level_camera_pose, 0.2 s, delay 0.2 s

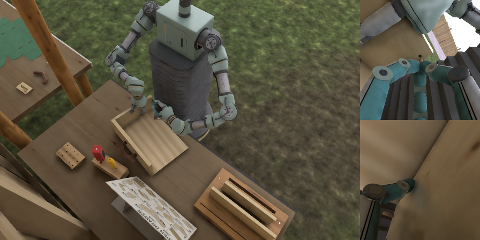R -214 1333 872, 1 100 -2, -64 2 77, 8, tips 0 -15 146, 5 9 143, -5 9 143. L -122 1262 883, -63 8 77, -5 -100 7, 1, tips 0 7 145, 8 -4 146, -8 -4 146. Base. Camera 2141, 2 86 52, 100 -2 0
R447833468501600498436502577008t500500500i500500500m500500500 L469815471437508577495400507001t500500500i500500500m500500500 B500500500

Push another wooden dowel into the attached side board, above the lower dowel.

R446837469500600500436500577046t500539469i465474457m534474458 L468816472436508577495400507000t500494497i490504495m510506494
